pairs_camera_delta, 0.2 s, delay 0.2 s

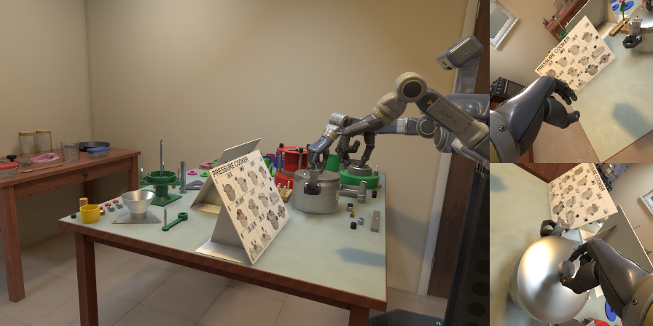R 315 26 1455, -9 97 24, -82 7 -57, 20, tips 19 23 124, 18 71 126, 6 45 62, -11 43 56, -22 41 51. L 305 -3 932, -5 98 21, 85 15 -50, 21, tips 15 -29 124, 24 -65 125, 6 -65 126, -10 -40 66, -22 -39 60. Base. Camera 493, 4 -98 -21

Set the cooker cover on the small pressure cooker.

R: position x=+1 y=+1 z=+0 grip=+2 thumb thumb_x=+0 thumb_y=-3 thumb_z=+0 index index_x=+0 index_y=+2 index_z=+0 middle middle_x=+0 middle_y=+0 middle_z=+0 ring ring_x=+0 ring_y=+0 ring_z=+0 little little_x=+1 little_y=-1 little_z=+1 | L: position x=+0 y=+0 z=+0 grip=+1 thumb thumb_x=+0 thumb_y=+0 thumb_z=+0 index index_x=+0 index_y=+0 index_z=+0 middle middle_x=+0 middle_y=+0 middle_z=+0 ring ring_x=+0 ring_y=+0 ring_z=+0 little little_x=+0 little_y=+0 little_z=+0 | base forward=+0 left=+0 turn_left=+0.0
